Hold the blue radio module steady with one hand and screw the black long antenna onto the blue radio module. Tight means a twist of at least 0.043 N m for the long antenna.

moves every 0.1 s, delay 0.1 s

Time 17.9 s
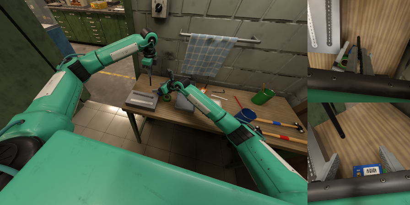C550 R507627391438559552564500577082e602612292 L497603390500600500535500594006e415565352

R519509494500502500500 L531507485
R514513496 L529509486
R507514498500502500500 L520511490
R501511499500501500500 L512510494
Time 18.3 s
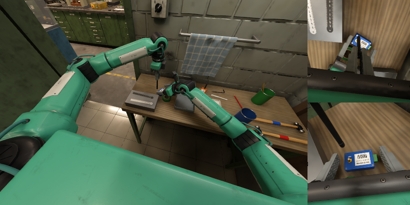C550 R513631389439559553566500575082e605613289 L508606385500600500535500594006e422567353

R499506499 L505506497
L501502498
hold
hold
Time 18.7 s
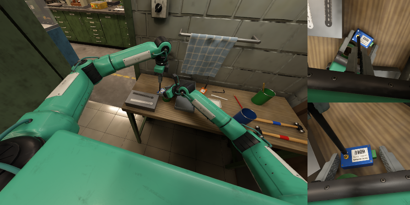C550 R514634389440559554567500575082e605615288 L511610384500600500535500594006e424569354

R500499499500500500460
R500499499500500500460
R500499499500500500460
R500499499500500500490
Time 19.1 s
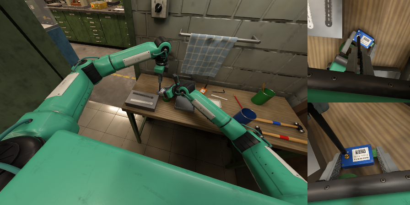C550 R514634389440559554567500575069e605614288 L511610384500600500535500594006e424569354

R500499499500500500490
R500499499501500500490
hold
R500499499500500500500
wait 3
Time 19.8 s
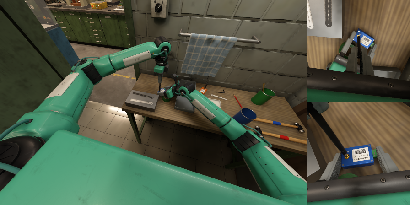C550 R514634389439559554567500575069e605615288 L511610384500600500535500594006e424569354

L503503498
L505507497
L504505498
hold
L501503499
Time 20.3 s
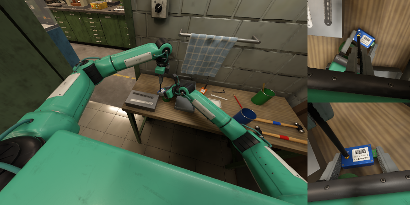C550 R514634390439558554567500575069e605615288 L513611384499600500535500594006e426569354

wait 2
L502501498
L503500498
L503499498
hold
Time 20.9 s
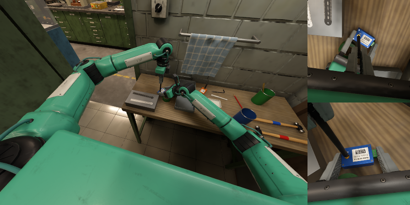C550 R514634389439558554567500575069e605615288 L513611384499600500535500594006e426569354

R499499499
L502498498
hold
hold
L501499499
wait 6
L502498498
L503498498
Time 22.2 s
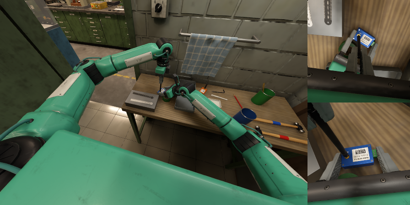C550 R514634389439558554567500575069e605615288 L513611383499600500535500594006e426569354

L504499498
hold
L502499499
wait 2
L502498499500500499500
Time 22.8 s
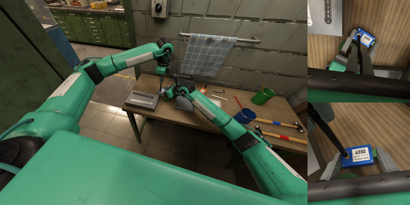C550 R514634389439558554567501575069e605615288 L514611383499600500535500594006e427569354

hold
L502499499
hold
hold
L501498499
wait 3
L502499498
L503498498
L504498498
hold
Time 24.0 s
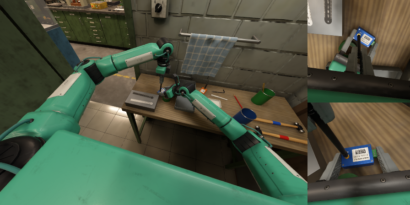C550 R514634389439558554567501575069e606615288 L514611383499600500535500594006e427569354

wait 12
L502499499
L503499499
hold
hold
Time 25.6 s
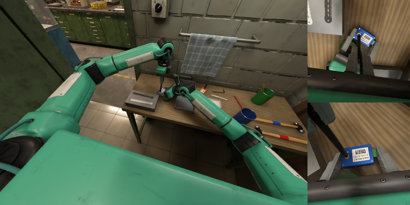C550 R514634390439558554567501575069e606615288 L514611383499600500535500594006e427569354

hold
L502498499
hold
L502499499
hold
L502498499
hold
L502499499
hold
L502498499
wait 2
L503498499
hold
L503499499
hold
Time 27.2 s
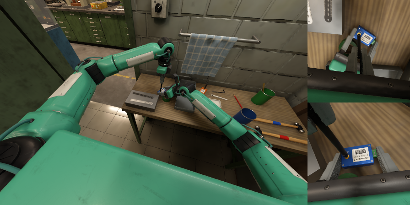C550 R514634390439558554567501574069e606615288 L515611383499600500535500594006e428569354

L503498499
hold
L502499500
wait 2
L502498499
hold
L502499500
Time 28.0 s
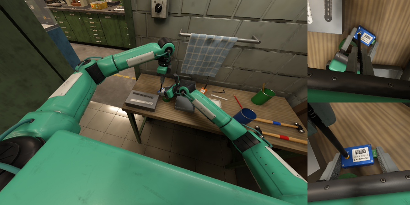C550 R514634390439558554567501574069e606615288 L515610383499600500535501594006e428569354

hold
L502498499
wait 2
L501498500
L499499500
L497499500
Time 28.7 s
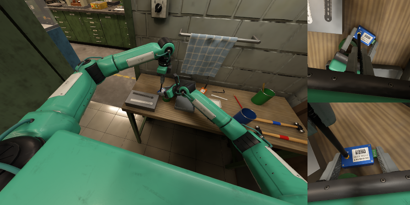C550 R514634390439558554567501574069e605614288 L515610383499600500535501594006e427569354

L495499500
L494499501
L494499501
L495499500
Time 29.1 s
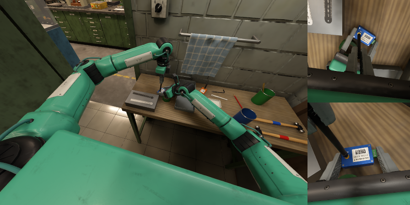C550 R513634390440559554567500574069e605614288 L513611383501600499535500594006e425570354

hold
L498500500
hold
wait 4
L498500500501523501500
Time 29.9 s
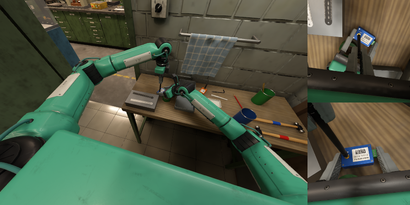C550 R513634390440559554567500575069e605614288 L513611383501600500535500594006e425570354

L498500500500546501500
L499500500500554502500
L499499500501555501500
L499499500501556501500
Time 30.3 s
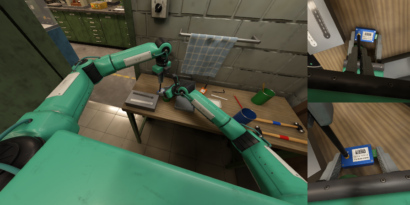C550 R513634390440559554567499575069e605615288 L513611383500600498584501554006e425568354

L499499500501555500500
L499499500501555500500
L499499499501555500500
L499499499501556500500
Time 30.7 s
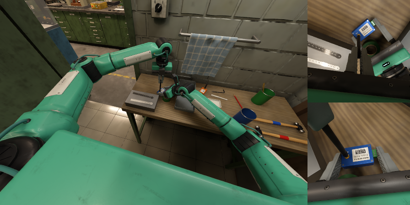C550 R513634390440559554567499575069e605614288 L512611383499600499599501485006e425566354

L499499499500555500500
L500499500500554501500
L500499500500554501500
L500499499500556500500
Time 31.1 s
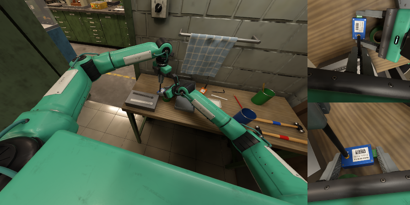C550 R513634389440559554567500575069e605614288 L512611384498600500546500411006e425564354

L499499499500555500500
L499499499500555500500
L500499499500555501500
L500499499500555501500
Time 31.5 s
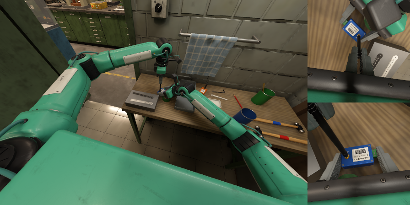C550 R513634389440559554567499575069e605614288 L512611384499600500465500406006e424562354

L500499499500554501500
L500499499500555500500
L500499499500556500500
L500499499500555501500
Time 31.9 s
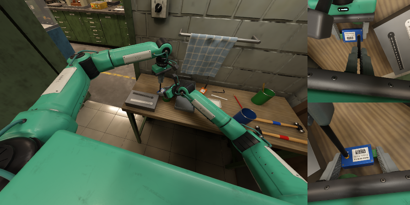C550 R513634389440559554567499575069e605614288 L512611384499600500407500462006e424561354

L500499499500554501500
L500499499500555501500
L499499499500555501500
L499499499500555501500
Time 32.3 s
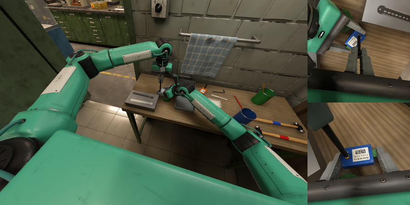C550 R513634389440559554567499575069e605615288 L512611384500600500409500542006e424560354

L499499499500552501500
L500499499500532500500
L500499499501511500500
hold
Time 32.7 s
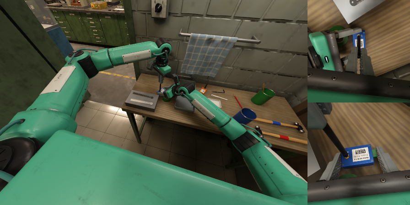C550 R513634389440559554567499575069e605614288 L512611384500600500448500585006e423560354

hold
L499499499500500500514
L499499499500500500510
hold
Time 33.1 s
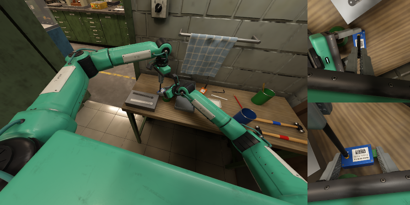C550 R514634389440559554567500575069e605615288 L512611384500600500449500586018e423559354

hold
L501499499500488500500
L501499499500466500500
L500499499501450500500
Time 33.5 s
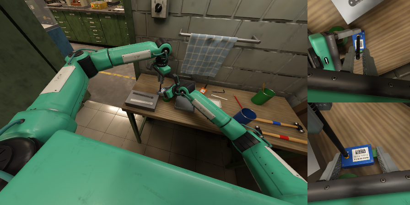C550 R514634389440559554567500575069e605615288 L512611384500600500438500578016e424560354

L500499499501445499500
L500499498500445499500
L500499498500445499500
L500499499500445500500e502501500
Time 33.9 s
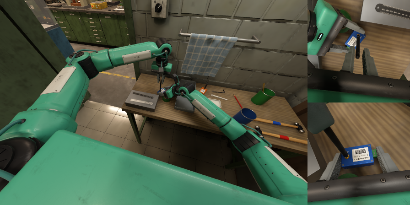C550 R514634389440559554567500575069e605615288 L512611384500600501400499508016e424561354

L500499499500446500500
L500499499501445499500
L500500498501444499500
L500499499500445499500
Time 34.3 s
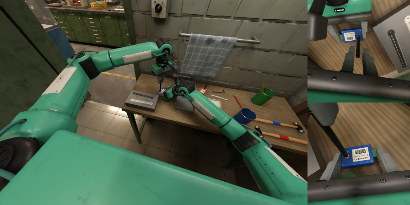C550 R514635389440559554567500575069e605615288 L512612384499600501426500432016e424562354

L500499499500445499500
L500499499501445500500
L500499499501445500500
L501499499500445499500
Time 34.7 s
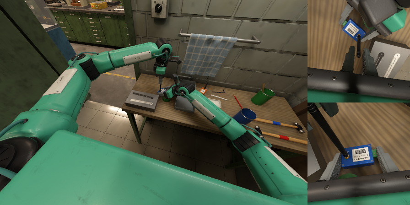C550 R514635389440559554567500575069e605615288 L512611384499600500500500400016e424564354

L500499498500445499500
L500499498500446500500
L500499499501445500500
L500499500501445499500
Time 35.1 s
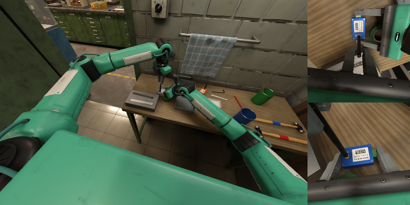C550 R514635389440559554567500575069e605615288 L512611383499600499573500432016e425566354

L500499499501445499500
L500500498500445500500
L500499498500445500500
L500499499500445499500e501502500
